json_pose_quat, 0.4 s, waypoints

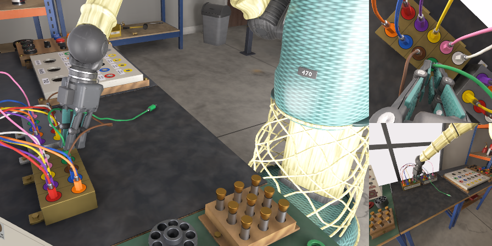R 865 -281 95, 37 4 -93, 9 -100 -1, 8. Base. Camera 1173 352 531, -64 -57 -51, -67 75 0
{"arm": {"position": [0.865, -0.281, 0.095], "rotation": [0.011, -0.981, -0.044, -0.188], "gripper": 0.008}, "base": [0.000, 0.000, 0.000]}

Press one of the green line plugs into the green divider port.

{"arm": {"position": [0.866, -0.281, 0.082], "rotation": [0.010, -0.981, -0.044, -0.186], "gripper": 0.000}}
